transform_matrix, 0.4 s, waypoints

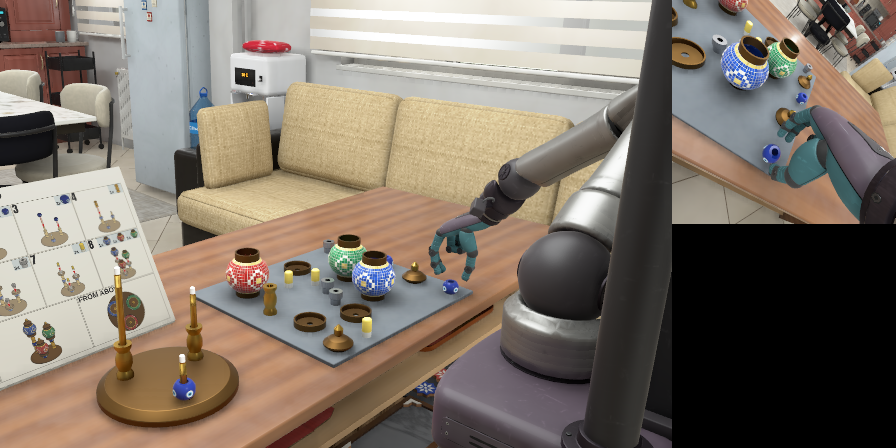R 416 -347 56, 0 0 -100, 100 2 0, 42, tips 14 18 125, 24 76 126, 6 75 126, -10 40 66, -22 39 59. Base. Camera -220 772 566, 61 -73 -31, -76 -65 2
matrix: -0.022 1.000 -0.003 0.416 1.000 0.022 0.000 -0.347 0.000 -0.003 -1.000 0.056; gripper: 0.042; thumb: 0.014 0.018 0.125; index: 0.024 0.076 0.126; middle: 0.006 0.075 0.126; ring: -0.010 0.040 0.066; little: -0.022 0.039 0.059
base: 0.000 0.000 0.000

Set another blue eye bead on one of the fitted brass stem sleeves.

matrix: -0.030 1.000 -0.004 0.417 1.000 0.030 0.000 -0.347 0.001 -0.004 -1.000 0.026; gripper: 0.029; thumb: 0.015 0.024 0.125; index: 0.024 0.068 0.126; middle: 0.006 0.068 0.126; little: -0.021 0.039 0.059
